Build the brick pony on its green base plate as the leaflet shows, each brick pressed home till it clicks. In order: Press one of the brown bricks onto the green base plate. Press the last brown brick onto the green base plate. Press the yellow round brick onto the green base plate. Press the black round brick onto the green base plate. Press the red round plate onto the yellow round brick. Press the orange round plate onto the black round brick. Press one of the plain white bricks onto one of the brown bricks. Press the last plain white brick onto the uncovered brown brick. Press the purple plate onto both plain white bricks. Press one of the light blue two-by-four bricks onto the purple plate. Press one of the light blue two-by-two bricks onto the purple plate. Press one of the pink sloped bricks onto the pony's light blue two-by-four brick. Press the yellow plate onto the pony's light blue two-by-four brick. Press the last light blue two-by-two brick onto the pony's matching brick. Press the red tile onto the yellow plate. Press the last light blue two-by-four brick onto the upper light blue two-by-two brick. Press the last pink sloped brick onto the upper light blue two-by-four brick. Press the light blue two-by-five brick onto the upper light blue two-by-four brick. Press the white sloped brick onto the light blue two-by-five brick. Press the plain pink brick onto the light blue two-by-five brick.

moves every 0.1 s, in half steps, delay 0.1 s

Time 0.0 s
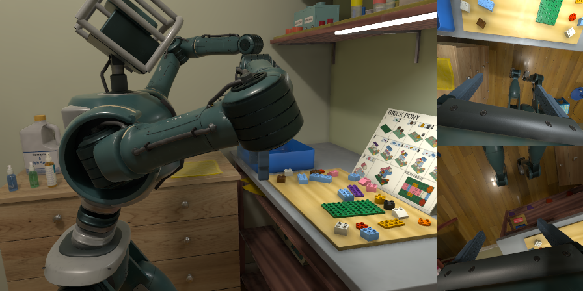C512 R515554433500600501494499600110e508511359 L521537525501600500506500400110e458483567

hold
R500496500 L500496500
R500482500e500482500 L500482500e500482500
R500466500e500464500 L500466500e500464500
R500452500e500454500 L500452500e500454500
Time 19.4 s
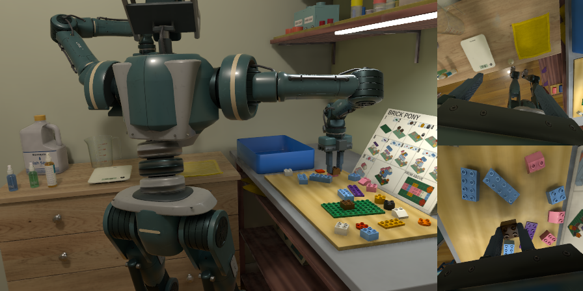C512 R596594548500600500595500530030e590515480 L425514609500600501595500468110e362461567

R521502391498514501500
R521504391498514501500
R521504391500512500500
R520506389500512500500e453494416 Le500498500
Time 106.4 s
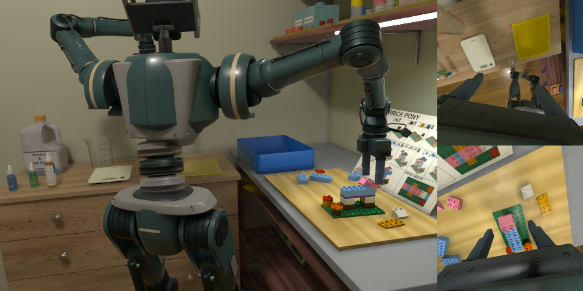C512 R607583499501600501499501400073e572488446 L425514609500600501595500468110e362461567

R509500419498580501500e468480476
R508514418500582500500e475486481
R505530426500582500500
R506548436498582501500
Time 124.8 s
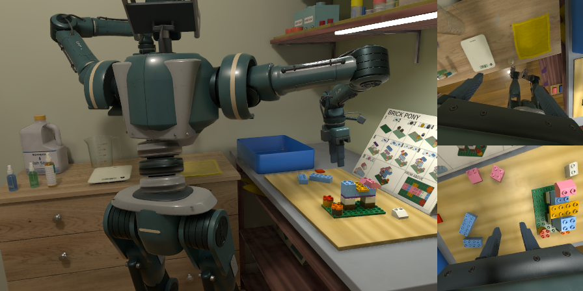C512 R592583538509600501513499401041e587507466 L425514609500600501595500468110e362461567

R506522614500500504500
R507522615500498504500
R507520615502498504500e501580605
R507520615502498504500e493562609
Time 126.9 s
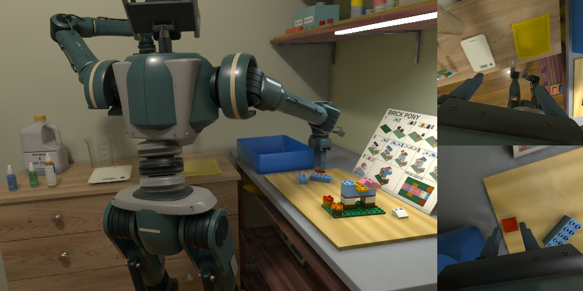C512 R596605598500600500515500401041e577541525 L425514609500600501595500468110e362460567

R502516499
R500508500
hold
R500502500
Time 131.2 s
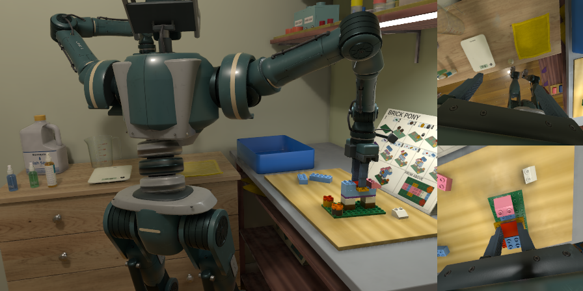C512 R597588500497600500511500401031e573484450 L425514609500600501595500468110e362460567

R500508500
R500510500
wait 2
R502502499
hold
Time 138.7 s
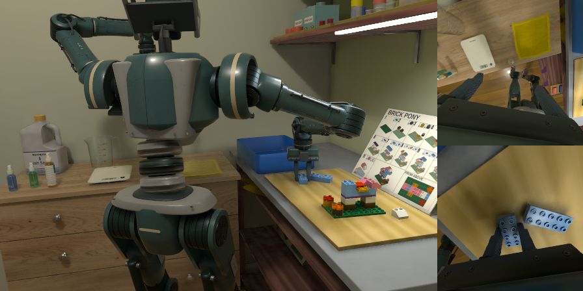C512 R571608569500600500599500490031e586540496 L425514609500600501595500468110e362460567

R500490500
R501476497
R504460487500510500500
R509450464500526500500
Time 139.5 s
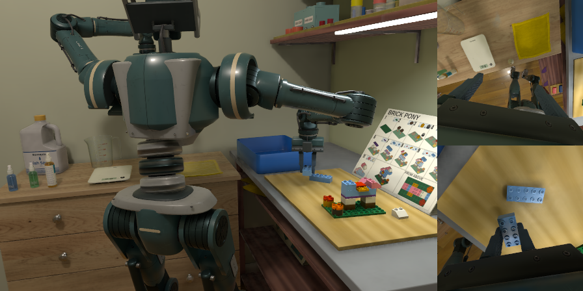C512 R574595557500600500593500464031e589529484 L425514609500600501595500468110e362460567

R524464398500556500500
R524466398500556500500
R526466397498556501500
R526468397498556501500e451394435
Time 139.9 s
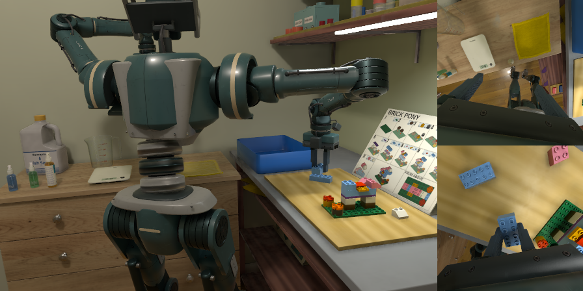C512 R580588536500600501572500430031e587505466 L425514609500600501595500468110e362460567

R527468399500556500500e442406438
R526468397500556500500e434416441
R526474401497554499500e437430451
R522486410497548499500e447452462
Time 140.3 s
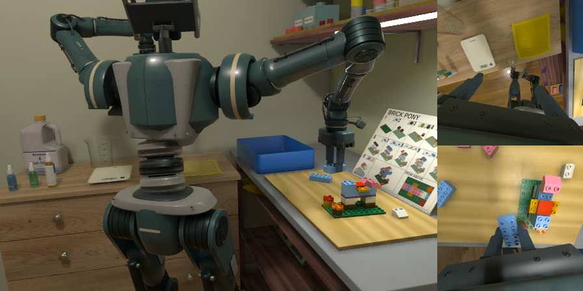C512 R585581514500600501538501407031e575484453 L425514609500600501595500468110e362461567

R516502434498536501500e466470477
R510516461500520500500e487490493
R505520484
R503514496
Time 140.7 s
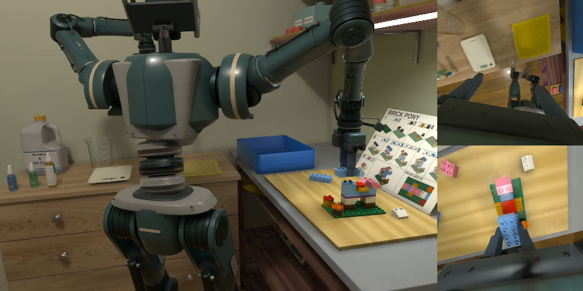C512 R589581500500600500511500401031e567477447 L425514609500600501595500468110e362461567

R500506500500500500500
hold
hold
R504508500
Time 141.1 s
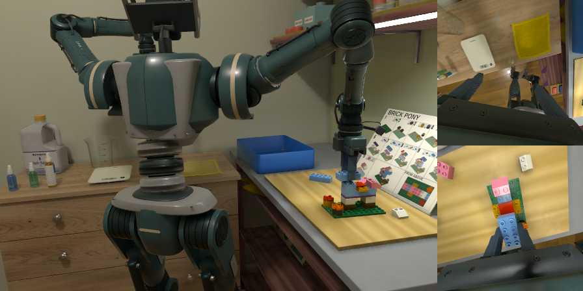C512 R589583499500600500511500401031e568478448 L425514609500600501595500468110e362461567

R506514499
R505512497
R502506499
R500506500
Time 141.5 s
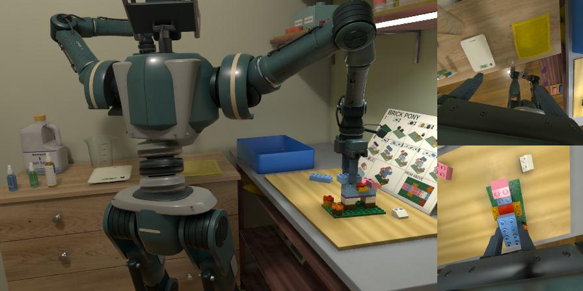C512 R590585499500600500511501401031e569479448 L425514609500600501595500468110e362461567

R500508500
hold
R500508500
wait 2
R500514500
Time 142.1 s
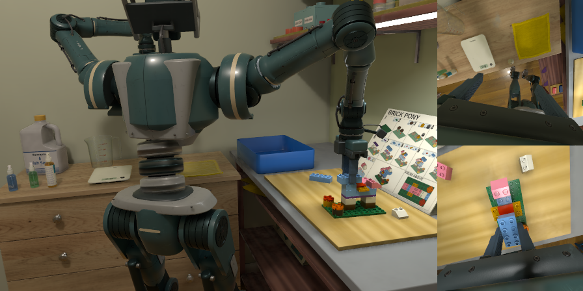C512 R590585499500600500511500401031e569479449 L425514609500600501595500468110e362461567

R499522498
R500522500
hold
R500514500
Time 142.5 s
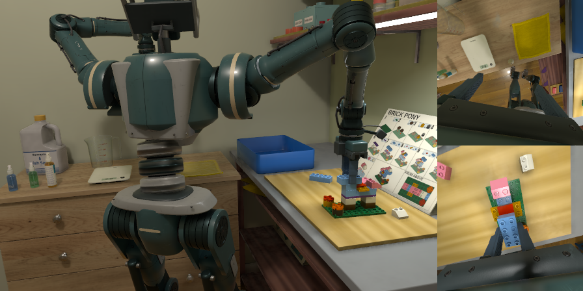C512 R590586499500600500511500401031e570479449 L424514609501600501595500468110e362461567

R499506498
hold
R500504500
hold
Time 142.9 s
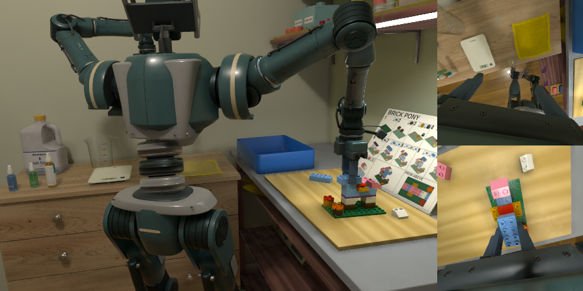C512 R590586499500600501511501401031e569479449 L425514609500600501595500468110e362461567

hold
R500500500
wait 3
R500500500500500500510
hold
hold
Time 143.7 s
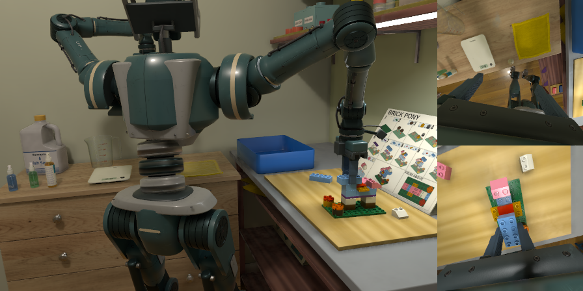C512 R590586499500600500511500401031e569479449 L425514609500600501595500468110e362461567

hold
hold
R500490500
R500476500
R505464506500484500500
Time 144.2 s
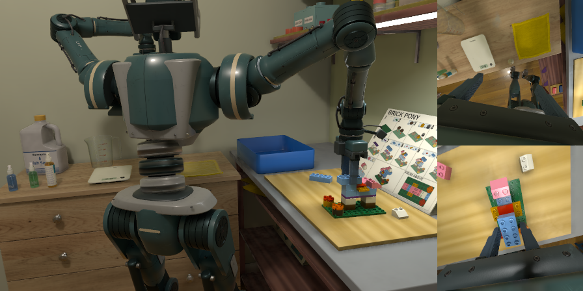C512 R590585499500600500511500401041e569479449 L425514609500600501595500468110e362461567

R510462515500462500500
R520470530500442500500
R529484544500430500500
R534498550500424500500
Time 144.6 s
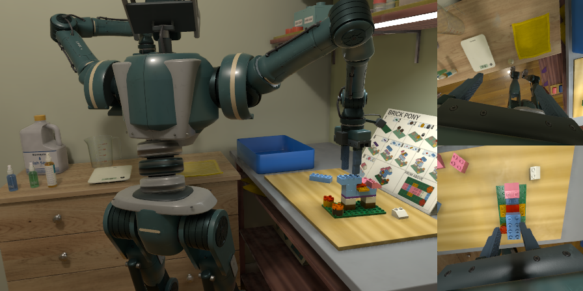C512 R592578502500600500534500406041e568478447 L425514609500600501595500468110e362461567

R534506550500424500500
R532512549500424500500e539550523
R532516549500424500500
R533518548500424500500
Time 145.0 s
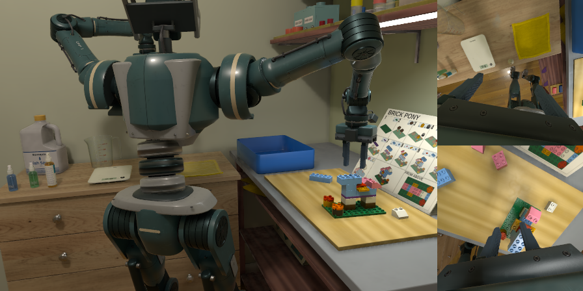C512 R599578513500600500578500438041e575486452 L425514609500600501595500468110e362461567

R533518548500424500500
R532520549500422500500
R531520547501422502500
R531520547501422502500
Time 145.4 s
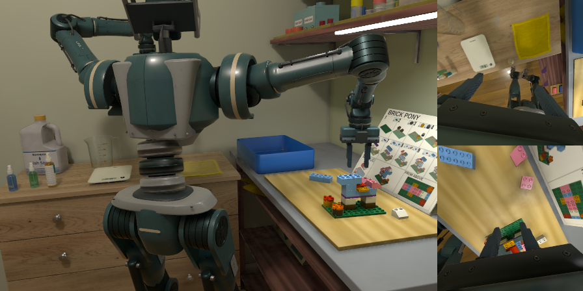C512 R606582523500600500599500489041e582496459 L425514609500600501595500468110e362461567

R532518549500424500500
R532518549500424500500
R533518548500424500500
R532520546502422499500
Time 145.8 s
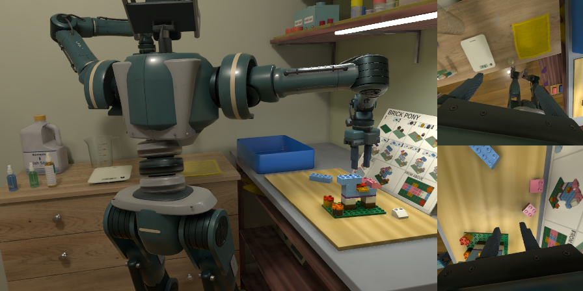C512 R612586533499600500590501543041e587508467 L425514609500600501595500468110e362461567

R531520547502422499500
R532520549500424500500
R532522549500424500500
R531524547500424500500
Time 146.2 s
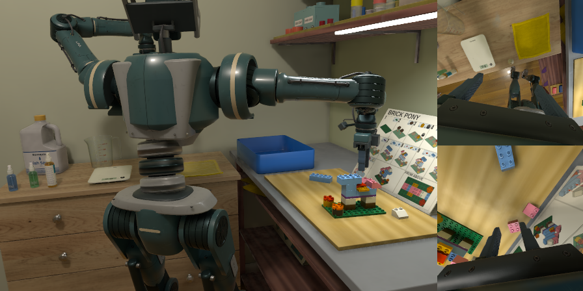C512 R619590543500600500554500584041e589519477 L425514609500600501595500468110e362461567

R530524545500422500500
R527526540500428500500
R522528534502438499500
R513528521502458499500
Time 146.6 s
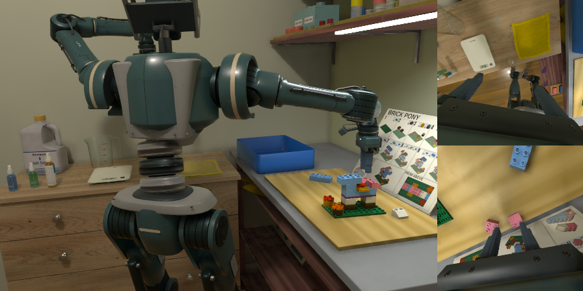C512 R626596554499600500497500600041e589530490 L425514609500600501595500468110e362461567

R507526510500476500500
R504520503
R501512502
hold
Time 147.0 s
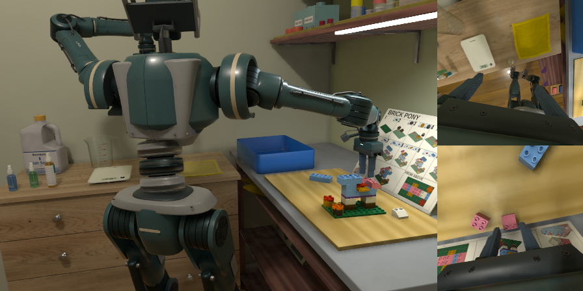C512 R627600556499600500481500598041e589532493 L425514609500600501595500468110e362461567

hold
hold
R502524499
R504544498
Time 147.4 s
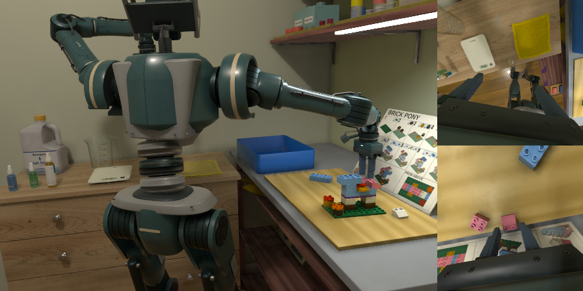C512 R627602556500600500482500598041e588533494 L425514609500600501595500468110e362461567

R502540499
R502518499
hold
hold
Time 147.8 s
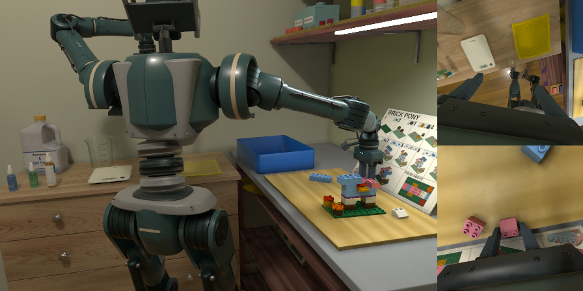C512 R627608556500600500482500598041e588535495 L425514609500600501595500468110e362461567

R500500500
hold
R500500500500500500460
hold
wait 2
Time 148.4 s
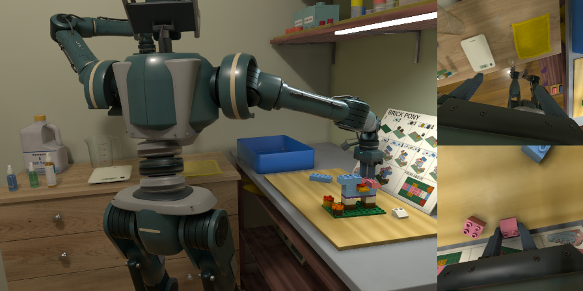C512 R627608556500600500482500598032e588535495 L425514609500600501595500468110e362461567

R500498500
R500484500
R498468496500504500500
R495462489500522500500
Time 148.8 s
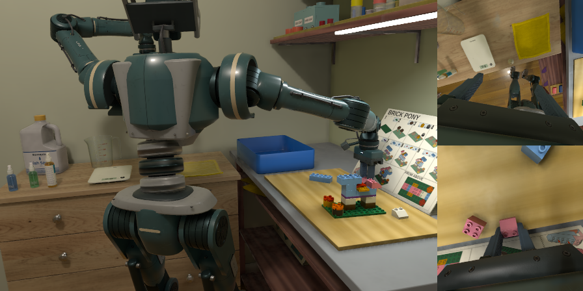C512 R627607556500600500482500598031e588534495 L425514609500600501595500468110e362461567

R488464481500544500500
R482466469500562500500
R478466462500572500500
R476468456500576500500
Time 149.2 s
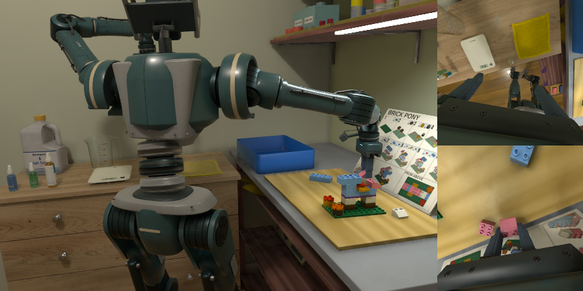C512 R625599552500600500509500600031e589529488 L425514609500600501595500468110e362461567

R474472457500576500500
R473474455500576500500
R473476455500576500500
R474478453500578500500
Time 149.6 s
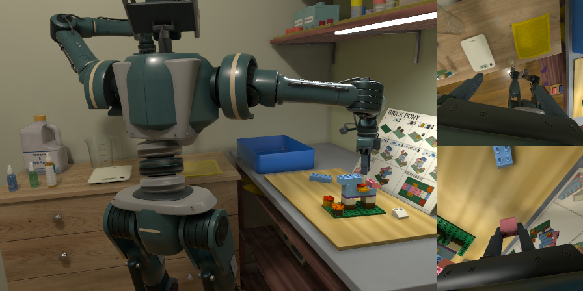C512 R620593543500600500560500580031e589520477 L425514609500600501595500468110e362461567

R474478453500578500500
R474478453500576500500
R474478453498576501500e485452461
R472478454498576501500
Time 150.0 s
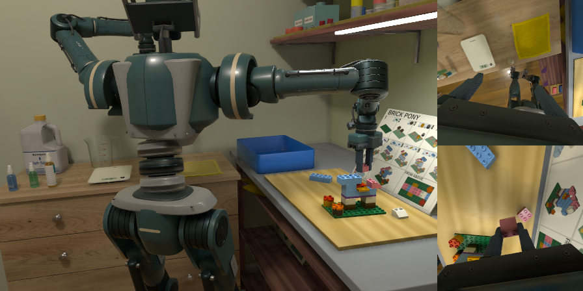C512 R614588532500600500595500530031e586505466 L425514609500600501595500468110e362460567

R473476455500576500500
R474478453500578500500
R474476453500578500500
R474478453500576500500
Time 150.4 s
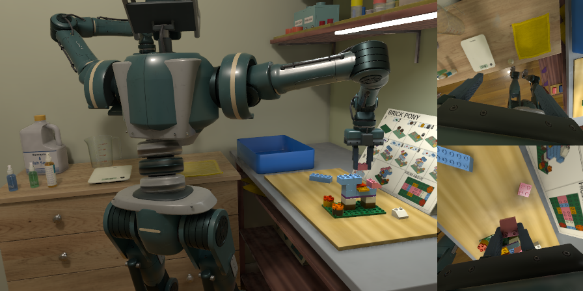C512 R609583523500600500598500482031e583497460 L425514609500600501595500468110e362460567

R473478455500576500500
R473478455498576501500
R474480453498576501500
R473482451500576500500
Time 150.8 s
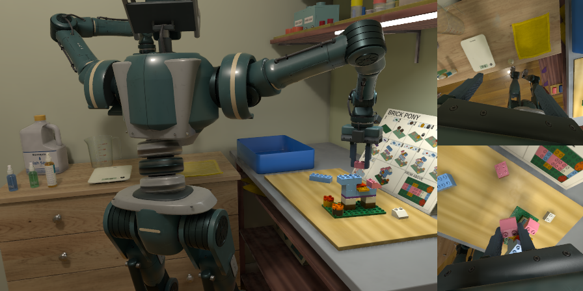C512 R602578512500600500569500428031e575484452 L425514609500600501595500468110e362460567

R472484454499574498500
R474490457498568501500
R479498463498558501500e472476485
R486510476500538500500
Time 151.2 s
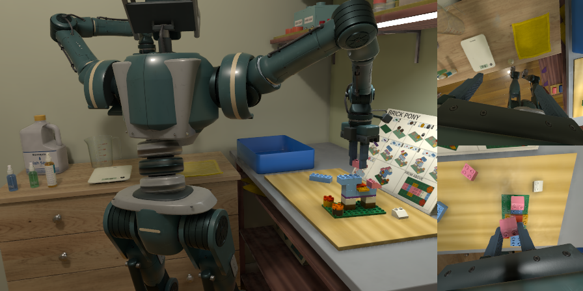C512 R597576504500600500530500404031e569477449 L425514609500600501595500468110e362460567

R492518488500520500500
R497516495
hold
R502504499
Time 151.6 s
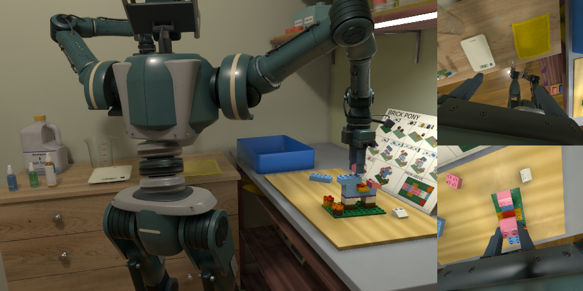C512 R595578500500600500511500401031e568476449 L425514609500600501595500468110e362461567

hold
hold
hold
R502502499501500497500
R502506499503500496500
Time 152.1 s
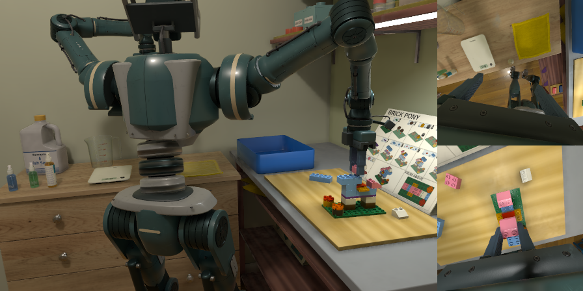C512 R596579500500600500511500401031e568477449 L425514609500600501595500468110e362461567

R502510499
R502508499
R500506500
hold
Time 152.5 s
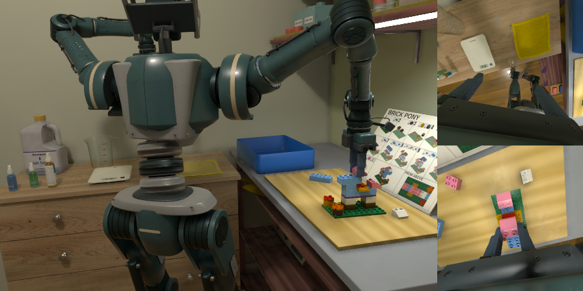C512 R596580500501600501511501401031e568477449 L425514609500600501595500468110e362461567

hold
R500508500
R500512500
R500514500
hold
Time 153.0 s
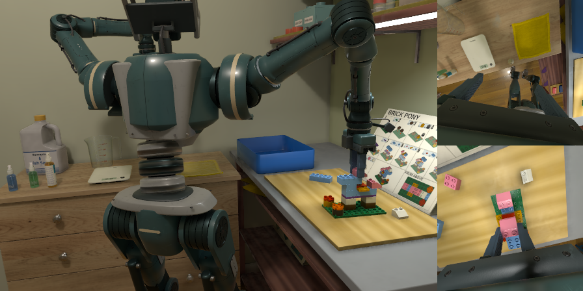C512 R596581500501600501511501401031e569477449 L425514609500600501595500468110e362461567

R500506500
R500500500
hold
hold
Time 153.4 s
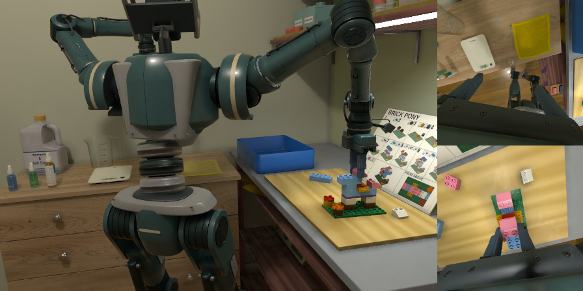C512 R596581500501600501511501401031e568477449 L425514609500600501595500468110e362461567

hold
R500500500500498500510
hold
hold
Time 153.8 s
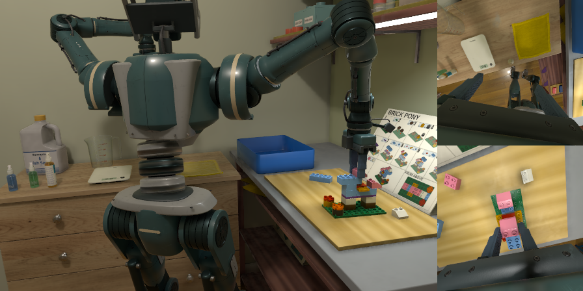C512 R596581500501600501512501401040e569477449 L425514609500600501595500468110e362461567

hold
R500490500
R500474500
R499458512500506500500
R499446530500514500500
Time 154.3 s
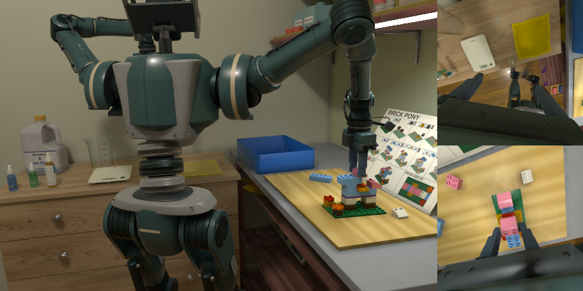C512 R596579500501600501512501401041e567476449 L425514609500600501595500468110e362461567

R498460557500522500500
R496490585498526501500
R494520604498528501500e569554552
R495536606500530500500
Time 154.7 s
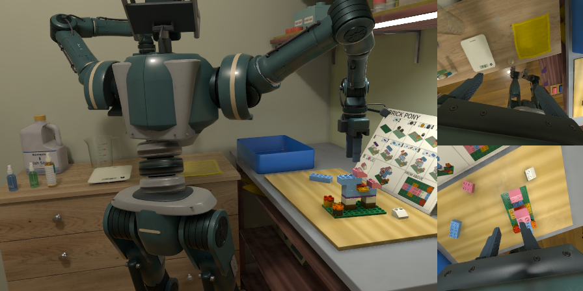C512 R595571511501600501498501400041e570476452 L425514609500600501595500468110e362461567

R494544604500532500500
R493546602500532500500
R494546604500530500500
R496546603502530499500
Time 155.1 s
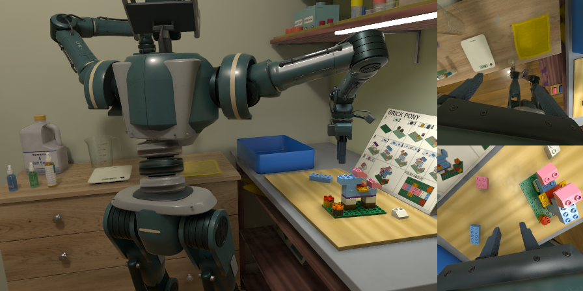C512 R594579533501600500476500403041e585496465 L425514609500600501595500468110e362461567

R496546603502530499500
R493548602502530499500
R491550597500528500500
R492552582500524500500
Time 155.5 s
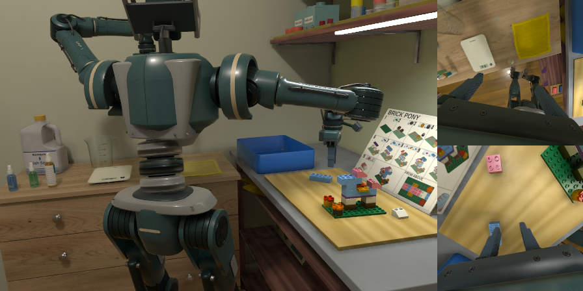C512 R593590557500600500453500412041e587535484 L425514609500600501595500468110e362461567

R494546559500518500500
R497540530502510499500
R499528512502504499500
R499516503
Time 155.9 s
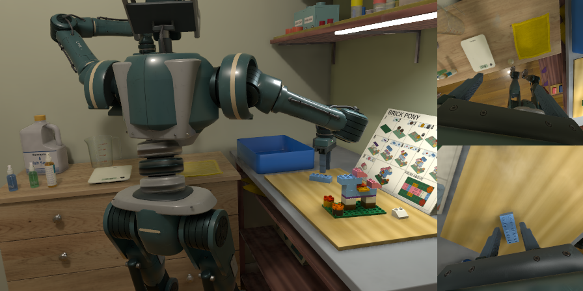C512 R592600567500600500443500418041e585543493 L425514609500600501595500468110e362461567

R500506500
hold
hold
R502524499
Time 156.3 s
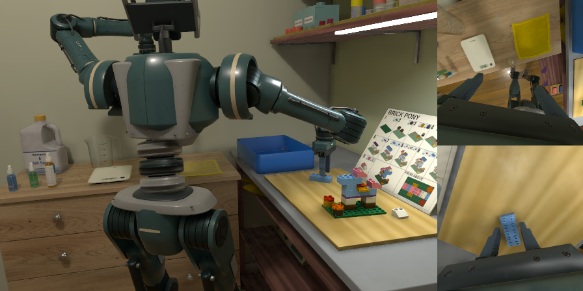C512 R592601567500600500442500418041e585543493 L425514609500600501595500468110e362461567

R503544501
R500538500
R500516500
R500504500
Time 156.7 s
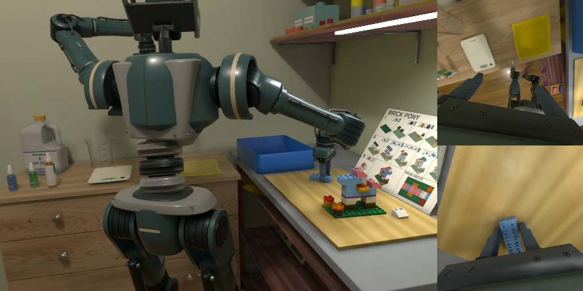C512 R592607567500600500443500418041e584545493 L425514609500600501595500468110e362461567

hold
hold
hold
R500500500500500500460
hold
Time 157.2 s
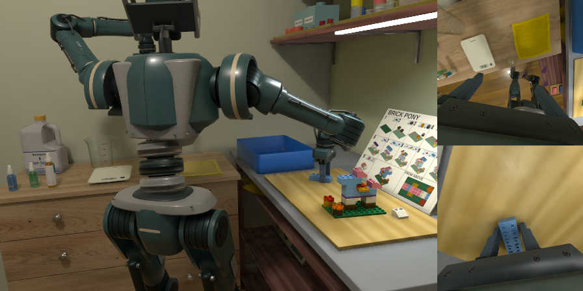C512 R592608567500600500443500418041e584545493 L425514609500600501595500468110e362461567

hold
hold
R502490499
R502474499
